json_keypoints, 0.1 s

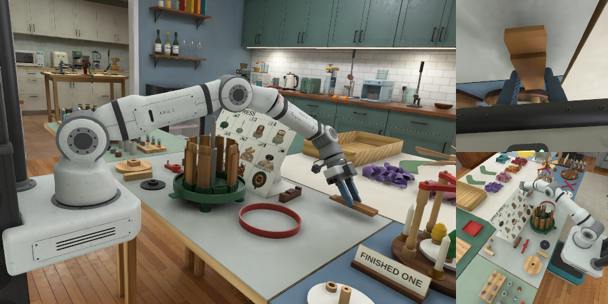R 756 -364 43, 0 -62 -79, 100 1 0, 35. Base. Camera -151 -797 428, 63 73 -26, 77 -63 7
{"arm": {"points": [755.9, -289.4, 137.7, 729.1, -363.8, 43.4, 783.8, -363.2, 43.2]}, "base": [0.0, 0.0, 0.000]}

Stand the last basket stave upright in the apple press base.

{"arm": {"points": [725.8, -288.1, 172.7, 696.7, -345.6, 69.1, 741.4, -346.8, 66.9]}}
